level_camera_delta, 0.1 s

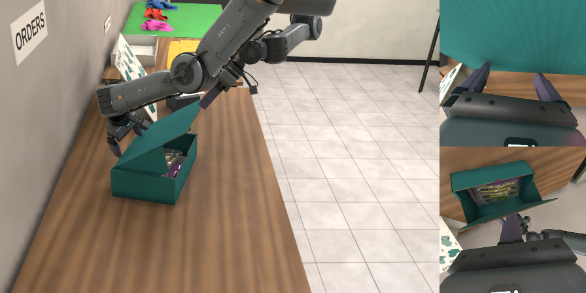R -19 591 1312, -62 75 -23, 3 -27 -96, 0. L -262 750 1332, 8 91 41, -53 39 -76, 94. Base. Camera 863, 2 49 87, 100 -5 0

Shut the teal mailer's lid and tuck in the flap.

R497502500 L501501500500500500499
